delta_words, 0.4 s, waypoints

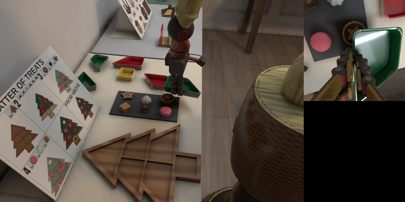R 108 613 787, 5 99 15, 30 -16 94, 4. Camera 1481, 1 65 76, 100 -1 0

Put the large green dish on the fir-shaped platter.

R left 6 near 79 tipnear 1 ccw 32 close 4
